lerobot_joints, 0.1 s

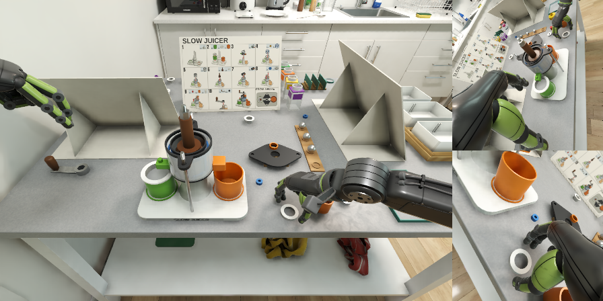R joints 70 61 -83 122 58 -54 38, 440 -168 844, -3 4 -100, 86 51 -1, 59, tips 14 10 124, 24 84 125, 6 84 125, -10 40 66, -21 39 59. L joints 91 73 -50 103 114 -95 -17, 391 318 1127, 0 0 -100, -57 82 0, 96, tips 15 10 124, 24 -104 125, 6 -104 125, -10 -40 66, -22 -39 59. Torso joints 360. Base. Head 0 41. Camera 106 1 1337, 75 0 -66, 0 -100 0
{"right_j1.pos": 70.0, "right_j2.pos": 61.0, "right_j3.pos": -82.6, "right_j4.pos": 121.6, "right_j5.pos": 57.6, "right_j6.pos": -54.0, "right_j7.pos": 37.8, "right_grip.pos": 62, "right_thumb_x.pos": 14.5, "right_thumb_y.pos": 9.7, "right_thumb_z.pos": 124.3, "right_index_x.pos": 24.0, "right_index_y.pos": 83.7, "right_index_z.pos": 125.4, "right_middle_x.pos": 6.2, "right_middle_y.pos": 83.9, "right_middle_z.pos": 125.4, "right_ring_x.pos": -9.7, "right_ring_y.pos": 40.3, "right_ring_z.pos": 66.3, "right_little_x.pos": -21.0, "right_little_y.pos": 39.2, "right_little_z.pos": 59.3, "left_j1.pos": 90.7, "left_j2.pos": 73.3, "left_j3.pos": -49.5, "left_j4.pos": 102.9, "left_j5.pos": 113.7, "left_j6.pos": -94.5, "left_j7.pos": -16.5, "left_grip.pos": 100, "left_thumb_x.pos": 14.9, "left_thumb_y.pos": 9.8, "left_thumb_z.pos": 123.5, "left_index_x.pos": 23.7, "left_index_y.pos": -103.8, "left_index_z.pos": 124.9, "left_middle_x.pos": 6.4, "left_middle_y.pos": -103.6, "left_middle_z.pos": 125.4, "left_ring_x.pos": -9.6, "left_ring_y.pos": -39.7, "left_ring_z.pos": 66.4, "left_little_x.pos": -21.6, "left_little_y.pos": -39.3, "left_little_z.pos": 59.3, "t1.pos": 360.5, "forward.pos": 0.0, "left.pos": 0.0, "turn_left.pos": 0.0, "pan.pos": 0.0, "tilt.pos": 41.3}

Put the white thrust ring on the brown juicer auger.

{"right_j1.pos": 68.7, "right_j2.pos": 60.6, "right_j3.pos": -83.0, "right_j4.pos": 121.1, "right_j5.pos": 55.9, "right_j6.pos": -52.9, "right_j7.pos": 38.1, "right_grip.pos": 62, "right_thumb_x.pos": 14.6, "right_thumb_y.pos": 9.4, "right_thumb_z.pos": 124.3, "right_index_x.pos": 23.9, "right_index_y.pos": 83.9, "right_index_z.pos": 125.4, "right_middle_x.pos": 6.2, "right_middle_y.pos": 83.9, "right_middle_z.pos": 125.4, "right_ring_x.pos": -9.8, "right_ring_y.pos": 40.5, "right_ring_z.pos": 66.4, "right_little_x.pos": -20.7, "right_little_y.pos": 39.2, "right_little_z.pos": 59.3, "left_j1.pos": 90.7, "left_j2.pos": 73.3, "left_j3.pos": -49.5, "left_j4.pos": 102.9, "left_j5.pos": 113.7, "left_j6.pos": -94.5, "left_j7.pos": -16.5, "left_grip.pos": 100, "left_thumb_x.pos": 14.9, "left_thumb_y.pos": 9.8, "left_thumb_z.pos": 123.5, "left_index_x.pos": 23.7, "left_index_y.pos": -103.9, "left_index_z.pos": 125.3, "left_middle_x.pos": 6.4, "left_middle_y.pos": -103.7, "left_middle_z.pos": 125.4, "left_ring_x.pos": -9.6, "left_ring_y.pos": -39.7, "left_ring_z.pos": 66.5, "left_little_x.pos": -21.4, "left_little_y.pos": -39.3, "left_little_z.pos": 59.3, "t1.pos": 360.5, "forward.pos": -0.1, "left.pos": 0.1, "turn_left.pos": 0.0, "pan.pos": -0.1, "tilt.pos": 41.4}
